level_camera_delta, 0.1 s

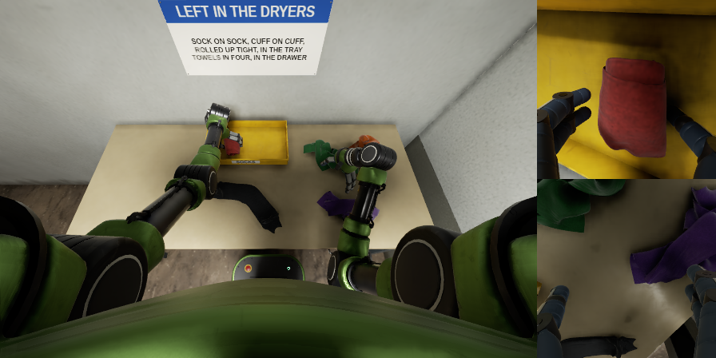R 275 701 369, 0 100 0, 61 0 -79, 126, tips 0 -75 145, 12 74 147, -12 74 146. L -187 815 609, 34 93 10, -94 34 1, 82, tips 0 52 145, 12 -47 147, -12 -47 147. Base. Head 0 63. Camera 1674, 0 89 45, 100 0 0

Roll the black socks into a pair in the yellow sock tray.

R500500500t500500500i500500500m500500500 L500498499500500500499t500499500i500500500m500501500 B500500500 E500500
